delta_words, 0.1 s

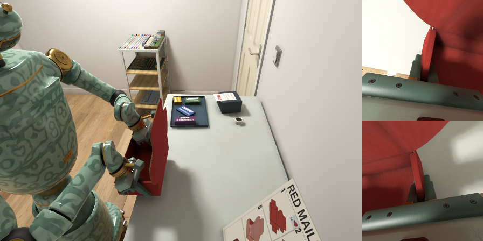R -136 651 462, 53 85 -4, -7 -1 -100, 10. L -121 651 692, 53 85 -4, -8 0 -100, 9. Base. Camera 1552, -2 60 80, 100 3 0

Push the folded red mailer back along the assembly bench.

R right 1 up 18 near 1 tipaway 0 close 1 L right 1 up 20 away 1 tipaway 0 close 2 B500500500
